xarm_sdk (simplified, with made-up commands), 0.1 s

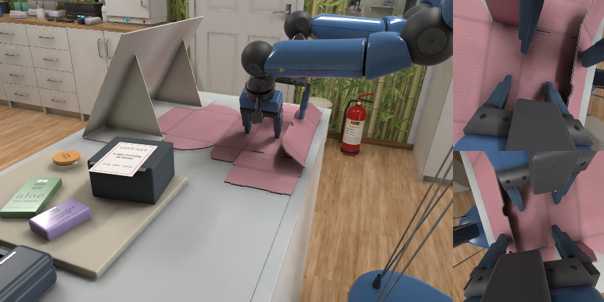R 528 11 52, 4 28 -96, 100 -4 3, 94. L 563 81 20, 0 -43 -90, -100 1 -1, 69. Base. Camera 379 935 381, 28 -85 -44, -95 -33 3
right.set_servo_cartesian([527.7, 10.8, 52.0, 177.9, -16.1, 88.5])
right.set_gripper_position(850)
left.set_servo_cartesian([563.5, 80.9, 19.6, -179.6, -25.6, -90.9])
left.set_gripper_position(623)
base.move(0.0, 0.0, 0.0)

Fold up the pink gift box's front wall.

right.set_servo_cartesian([533.8, 5.1, 41.4, 176.4, -15.4, 89.6])
left.set_servo_cartesian([559.7, 80.9, 7.4, -180.1, -25.0, -91.3])
left.set_gripper_position(632)
base.move(0.3, -0.1, 0.0)
